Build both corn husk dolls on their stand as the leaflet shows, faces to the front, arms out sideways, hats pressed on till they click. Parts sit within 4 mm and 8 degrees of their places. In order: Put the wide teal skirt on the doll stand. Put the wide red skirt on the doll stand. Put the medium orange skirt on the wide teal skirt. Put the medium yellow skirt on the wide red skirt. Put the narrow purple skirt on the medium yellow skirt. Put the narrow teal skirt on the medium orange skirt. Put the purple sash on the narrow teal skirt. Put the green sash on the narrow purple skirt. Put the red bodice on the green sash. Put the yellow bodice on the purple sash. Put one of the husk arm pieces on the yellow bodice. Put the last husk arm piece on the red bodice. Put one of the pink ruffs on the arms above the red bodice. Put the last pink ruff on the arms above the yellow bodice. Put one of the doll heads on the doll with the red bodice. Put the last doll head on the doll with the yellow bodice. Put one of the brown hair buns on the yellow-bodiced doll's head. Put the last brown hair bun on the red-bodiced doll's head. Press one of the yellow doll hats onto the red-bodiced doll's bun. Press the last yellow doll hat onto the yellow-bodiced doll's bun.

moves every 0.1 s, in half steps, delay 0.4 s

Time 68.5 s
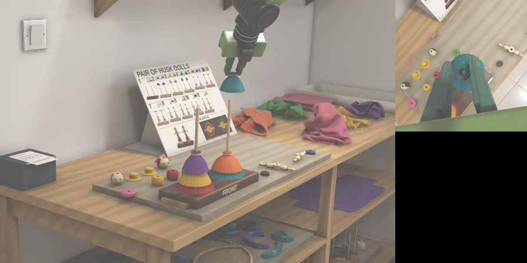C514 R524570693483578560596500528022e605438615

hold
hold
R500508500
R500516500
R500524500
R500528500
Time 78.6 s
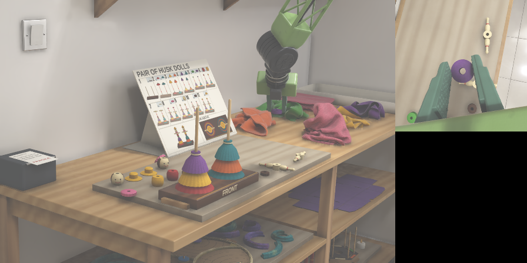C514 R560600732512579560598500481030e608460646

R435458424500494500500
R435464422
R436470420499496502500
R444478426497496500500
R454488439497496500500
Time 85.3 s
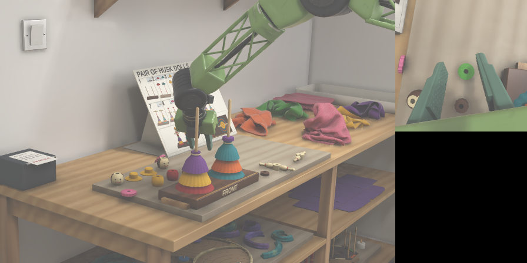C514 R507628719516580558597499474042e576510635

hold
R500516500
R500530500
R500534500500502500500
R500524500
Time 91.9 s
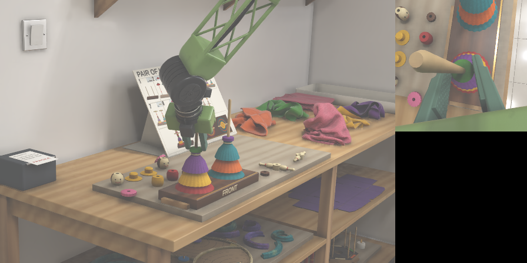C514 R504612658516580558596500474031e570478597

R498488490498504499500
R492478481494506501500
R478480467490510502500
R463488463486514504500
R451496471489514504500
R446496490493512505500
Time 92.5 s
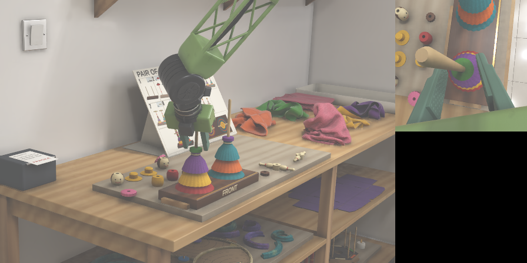C514 R503610657517580557596500472042e570478597

R446500516497508503500
R449506538502506501507
R462516559506504499500
R477524574510504498500
R494534587514502496500
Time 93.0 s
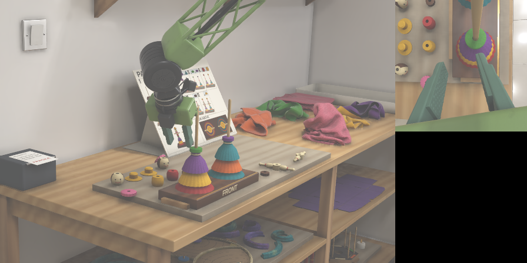C514 R492608651520586548592500461042e568482594

R505544596515502494500
R514550601516502493500
R516554598515500491500
R516554582513500493500
R511550566512500494500
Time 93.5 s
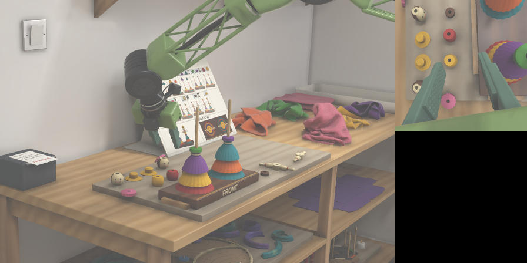C514 R485614669524581553591501458049e563500602

R507540542511500496500
R505534519508500496500
R502518507
R500506500503498500500
hold
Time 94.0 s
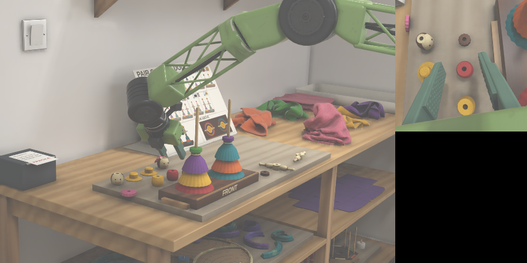C514 R488627691530573561590500457049e563522613

hold
R499518502
R500532500
R500540500
R500538500
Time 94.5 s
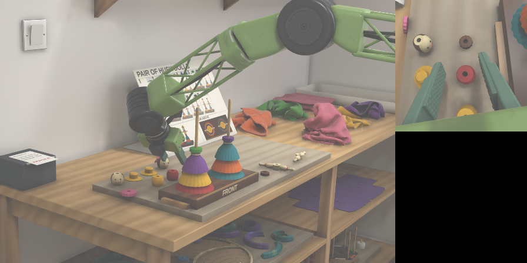C514 R489631692530571564591500457049e562527614

R500530500
R500522500
R500512500
R500508500
hold
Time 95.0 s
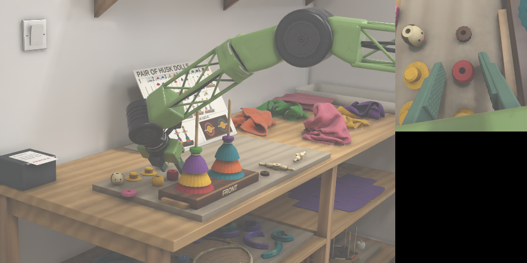C514 R489639693530571564591500457049e561534614

R500500500500500500476
hold
hold
hold
hold
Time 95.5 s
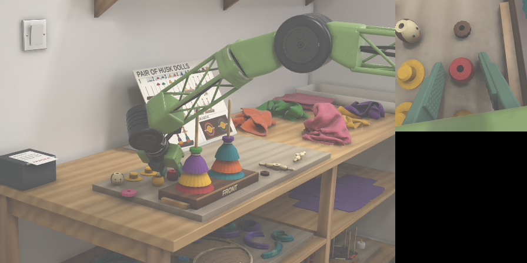C514 R489641692530571564591500458049e561537614

hold
hold
R500500500500500500504
hold
hold
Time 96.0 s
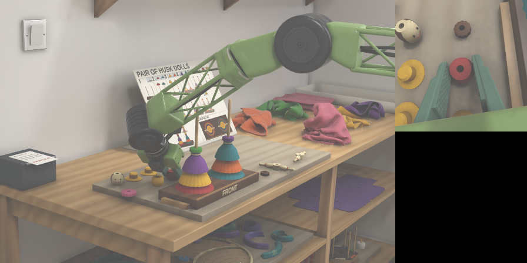C514 R489641693530571564591500458031e561537614

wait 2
R500482500
R501460498
R501436493498500499500
R501424486500500497500
R500410477501500496500
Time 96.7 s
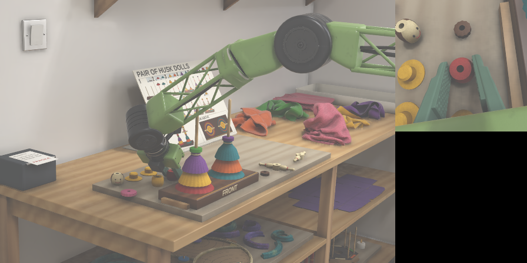C514 R489641693530571564591500458031e561537614

R501402467
R502400463500500497500
R506400461500498497500
R511402458500496497500
R517404457500496497500
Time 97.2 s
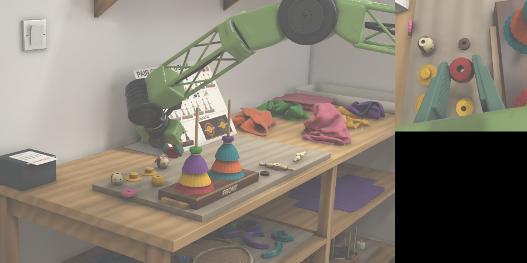C514 R489622689531570564591499458031e562521612

R525408456501494498500
R533414452500492500500
R540422447500490500500
R541436446499490502500
R535458444499490502500
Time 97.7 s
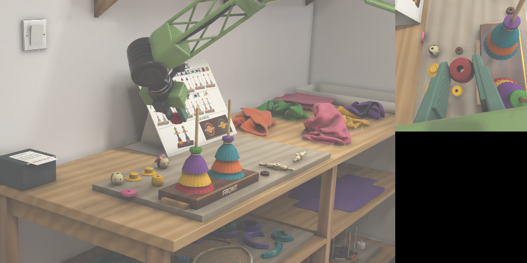C514 R492595678530569566592497461031e566495604

R530476444497492503500
R518498455497494503500
R509510473497494503500
R503512490
R501504496
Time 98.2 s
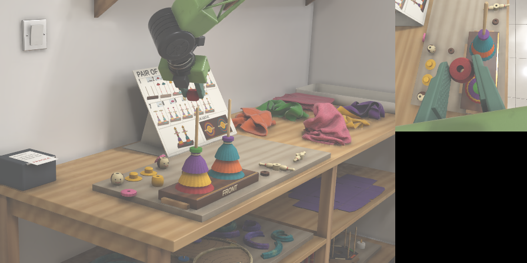C514 R502579663522569569596499471031e575467594

hold
hold
R500508500
R499516502
R499520502
R500518500
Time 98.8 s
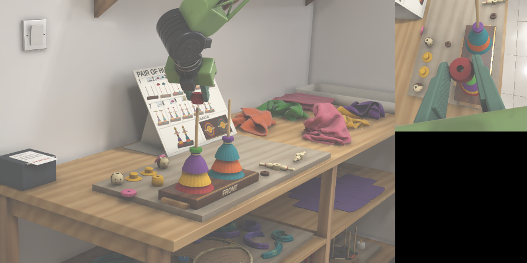C514 R504580658518571568596500474031e577461590

R501522498
R500530500
R500540500
R500548500
R500556500
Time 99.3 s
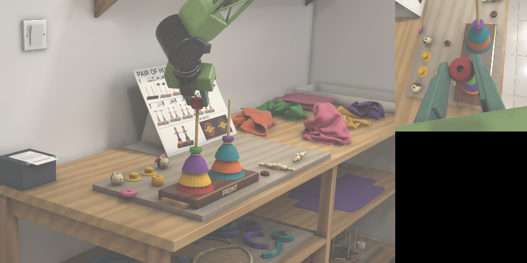C514 R504583658519571568596500474031e576463591

R500560500
R500554500
R500548500
R500540500
R500530500
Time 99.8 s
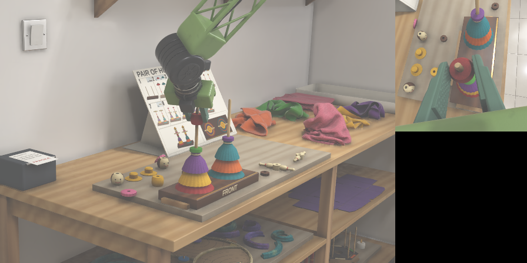C514 R504593658519571568596500474031e572471592

R500520500
R500514500
hold
hold
hold
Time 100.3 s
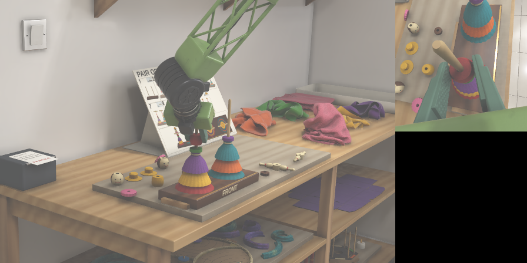C514 R504607658519571568596500474031e569479593

R500500500500500500517
hold
hold
hold
hold
